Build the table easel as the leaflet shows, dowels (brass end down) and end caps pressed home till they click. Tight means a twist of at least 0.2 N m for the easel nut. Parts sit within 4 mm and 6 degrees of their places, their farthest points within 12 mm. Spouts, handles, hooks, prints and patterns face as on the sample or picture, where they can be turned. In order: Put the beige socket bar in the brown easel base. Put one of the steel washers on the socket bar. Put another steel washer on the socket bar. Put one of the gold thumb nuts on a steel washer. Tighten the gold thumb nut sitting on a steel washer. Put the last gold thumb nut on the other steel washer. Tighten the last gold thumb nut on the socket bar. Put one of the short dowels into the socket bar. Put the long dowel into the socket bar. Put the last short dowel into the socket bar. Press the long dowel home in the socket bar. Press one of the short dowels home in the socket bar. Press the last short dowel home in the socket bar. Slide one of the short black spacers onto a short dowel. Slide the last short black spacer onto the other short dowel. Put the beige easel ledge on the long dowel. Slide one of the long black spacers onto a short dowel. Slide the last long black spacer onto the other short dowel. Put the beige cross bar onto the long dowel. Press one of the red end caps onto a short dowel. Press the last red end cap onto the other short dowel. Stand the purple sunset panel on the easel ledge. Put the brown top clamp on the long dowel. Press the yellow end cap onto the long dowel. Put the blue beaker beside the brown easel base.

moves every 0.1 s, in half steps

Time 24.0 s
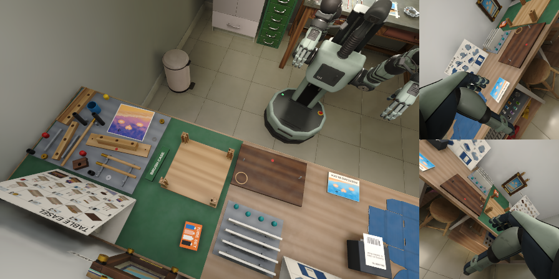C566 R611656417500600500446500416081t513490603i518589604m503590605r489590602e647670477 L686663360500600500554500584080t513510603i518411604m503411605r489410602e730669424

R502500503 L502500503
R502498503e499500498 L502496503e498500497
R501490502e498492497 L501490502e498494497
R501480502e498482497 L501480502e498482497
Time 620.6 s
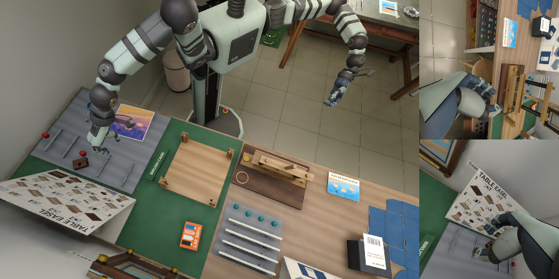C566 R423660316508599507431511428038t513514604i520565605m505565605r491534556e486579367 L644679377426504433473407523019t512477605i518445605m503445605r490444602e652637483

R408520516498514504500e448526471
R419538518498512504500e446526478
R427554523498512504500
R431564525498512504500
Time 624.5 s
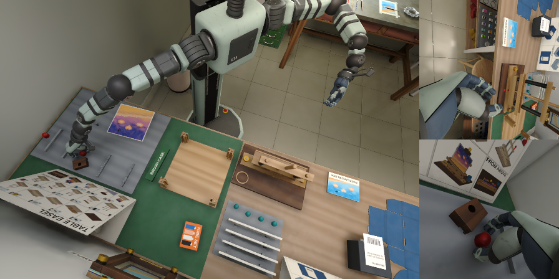C566 R355734336500600499409500459038t513514604i520565605m505565605r491534556e431644365 L643679377426505433473407523019t512477605i518445605m503445605r490444602e652637483

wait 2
Rt500504500i500497500m500496500
Rt500505500i500495500m500495500
Rt500505500m500495500
Rt500504500i500495500m500495500
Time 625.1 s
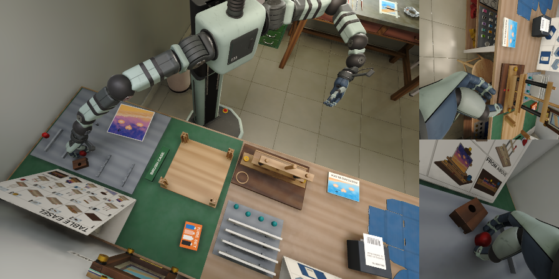C566 R355734336500600499409500459030t513518604i520561605m505561605r491534556e431644365 L643679377426505433473407523019t512477605i518445605m503445605r490444602e652637483

Rt500504500i500495500m500495500
Rt500504500i500495500m500495500
Rt500504500i500495500m500495500
Rt500504500i500495500m500495500
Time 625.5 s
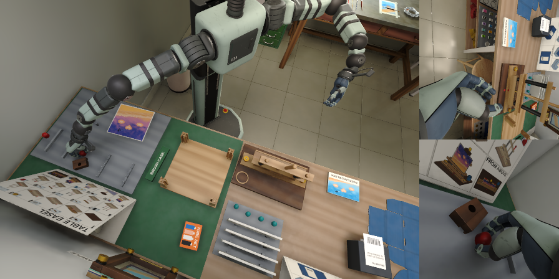C566 R355734336500600499409500459021t513521605i520555606m505555606r491534556e430644365 L643679377426505433473407523019t512477605i518445605m503445605r490444602e652637483

Rt500499500i500497500m500499500
Rt500508498i500497499m500497498r500500499
Rt501516496i499494498m500494497r500500497
Rt502522493i499492497m499491496
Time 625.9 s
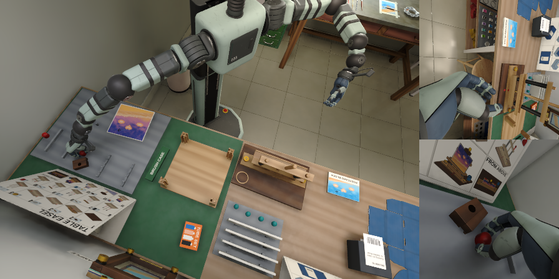C566 R355734336500600499409500459019t513523604i520553605m506554605r491534554e431644365 L643679377426505433473407523019t512477605i518445605m503445605r490444602e652637483

R499498503
R499494503i499490497m499489496r500500498
R499486503r500500498
R500476500i498490497r500500498
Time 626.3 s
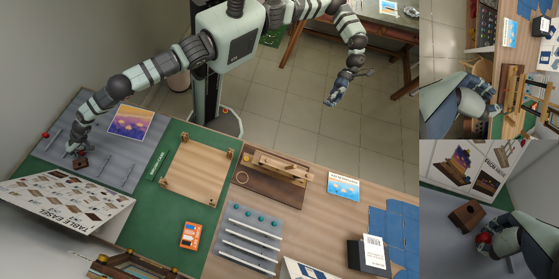C566 R355733336500600499409500459017t513524604i521553605m505554605r491534552e431643365 L643679377426505433473407523019t512477605i518445605m503445605r490444602e652637483

R501468502r500500498
R501460502
R499462503r500500498
R499472503
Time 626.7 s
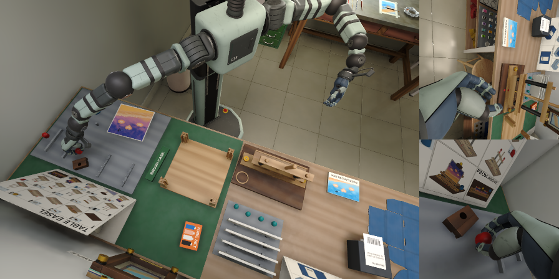C566 R355726335500600499409500459017t513524604i520553605m505554605r491534550e432638362 L643679377426505433473407523019t512477605i518445605m503445605r490444602e652637483

R499484503r500501498
hold
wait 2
Rt501519494r500501499
R502498503
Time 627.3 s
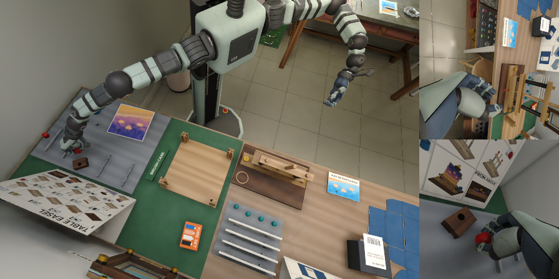C566 R355724335500600499409500459017t513523604i520553605m505554605r491535548e433637362 L643679377426505433473407523019t512477605i518445605m503445605r490444602e652637483

R513492501500498500500
R527486497502494499500
R550474492502490499500
R571466488501486497500
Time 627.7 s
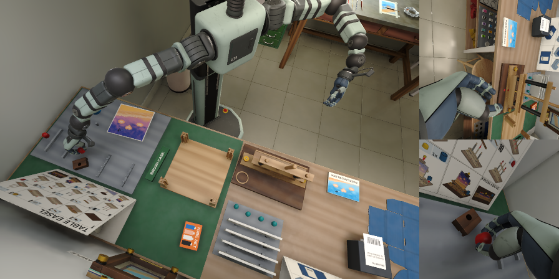C566 R362721334501600500411501455017t513523604i520553605m505554605r491536547e435631359 L643679377426505433473407523019t512477605i518445605m503445605r490444602e652637483

R585460484501484497500
R590458485501482497500
R590456485501482494500
R590456485501482494500
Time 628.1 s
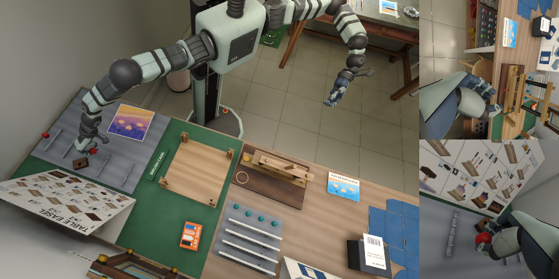C566 R382712330503600501418503443017t513523604i520553605m505554605r491536547e446616354 L643680377426505433473407523019t512477605i518445605m503445605r490444602e652637483

R590458485501482494500
R590458485502482496500
R590458485502482496500
R589458483501482497500
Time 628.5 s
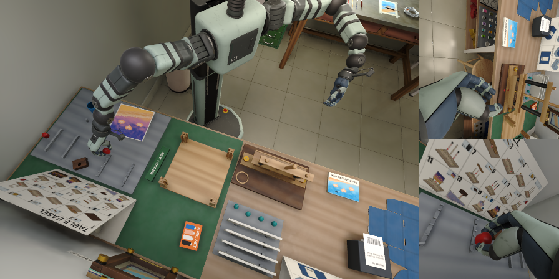C566 R401704327505600503426506433017t513523604i520553605m505554605r491536547e458604352 L643680377426505433473407523019t512477605i518445605m503445605r490444602e652637483

R589458483500482496500
R592458484501482494500
R590458485501482494500
R590458485501482494500
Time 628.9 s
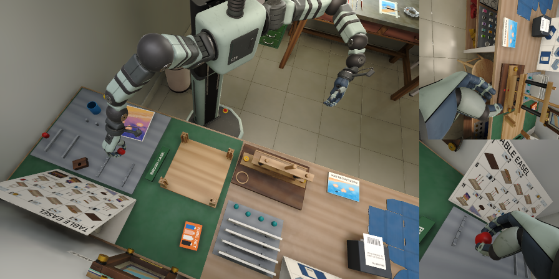C566 R418696324507600504435508425017t513523604i520553605m505554605r491536547e472594353 L643679377426505433473407523019t512477605i518445605m503445605r490444602e652637483

R589458483502482496500
R589458483502482496500t500519494
R589458483501482494500e576472518
R589458483501484494500e576474523
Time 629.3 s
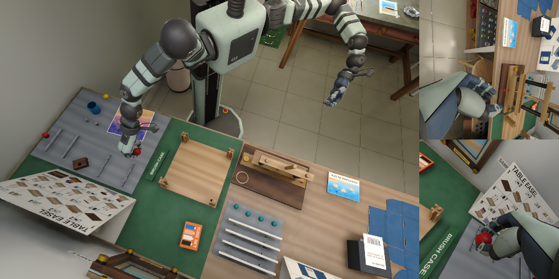C566 R438687320509599506445510417017t512523604i520553605m505554605r491536547e487587356 L644680377426505433473407523019t512477605i518445605m503445605r490444602e652637483

R589460483501484497500
R589458483501482497500
R589458483501482494500
R589458483501482494500
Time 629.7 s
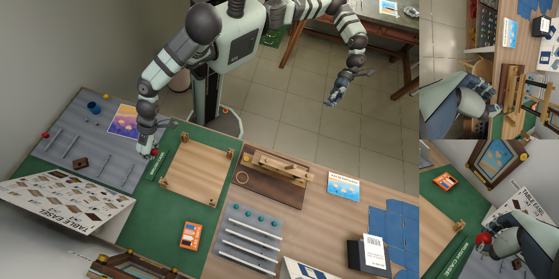C566 R460678316511599509458513410017t512523604i520553605m505554605r491536547e502582364 L644680377426505433473407523019t512477605i518445605m503445605r490444602e652637483

R589458483501482494500
R589460483501482497500
R588458482501482497500
R588458482501482494500
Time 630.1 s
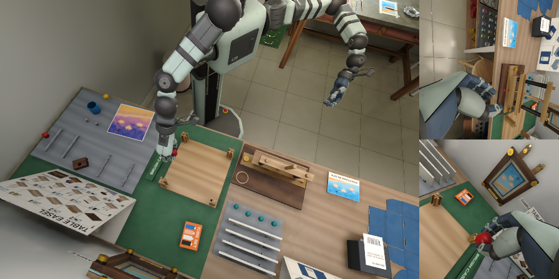C566 R477670313511599511469514406017t512523604i520553605m505554605r491536547e514579373 L644680377426505433473407523019t512477605i518445605m503445605r490444602e652637483

R588458482501482494500
R589460483501482494500
R589460483501482497500
R587462484501482497500
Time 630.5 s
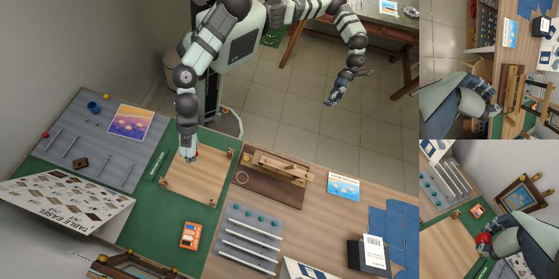C566 R499660309512598514484515403017t512523604i520553605m505554605r491536547e521579381 L644680377426504433473407523019t512477605i518445605m503445605r490444602e652637483

R592468488501482494500e531506523
R596476494501484494500
R598484497502484496500e521504522
R600488500501484497500e507496522
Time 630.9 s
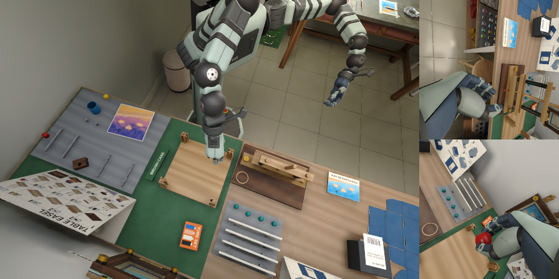C566 R520656307513598516496517402017t512523604i520553605m505554605r491536547e527580386 L644680377426504433473407523019t512477605i518445605m503445605r490444602e652637483

R601490502500484496500e497492518
R601490502500486496500e493492512
R601490502502486496500e495498503
R600490500502484496500e497500495
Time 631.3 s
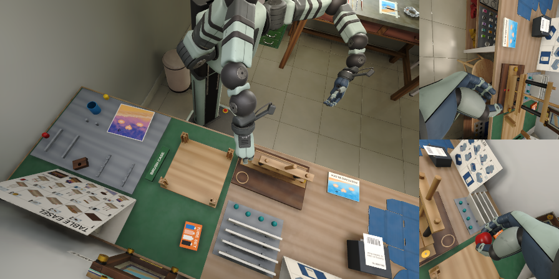C566 R542654308513597519507518402017t512523604i520553605m505554605r491536547e527578389 L644680377426504433473407523019t512477605i518445605m503445605r490444602e652637483

R600490500501484497500e500504488
R601490502500484496500e501504483
R601490502500486496500e505508478
R601490502501486494500
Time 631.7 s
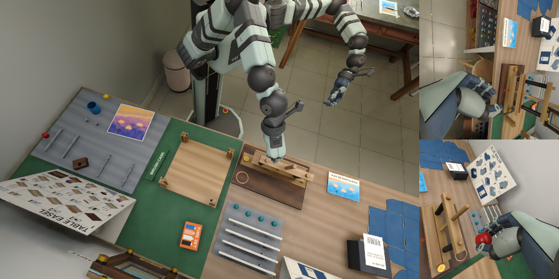C566 R564652308513597520518518403017t512523604i520553605m505554605r491536547e527579387 L644679377426504433473407524019t512477605i518445605m503445605r490444602e652637483

R601490502502484496500
R602492499501484497500t502520494
R598502490501486497500
R591516480500486496500
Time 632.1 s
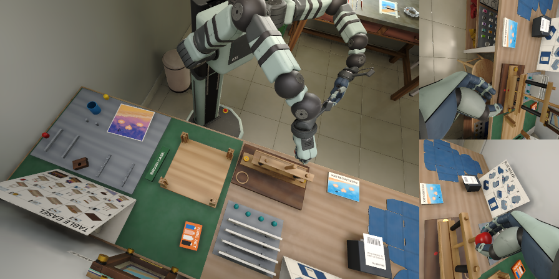C566 R586652307512597523529519406017t512523604i520553605m505554605r491536547e532585380 L644680377426504433473407523019t512477605i518445605m503445605r490444602e652637483

R577534465500486496500
R562550456501486497500
R537568455501490497500
R515576460501494497500
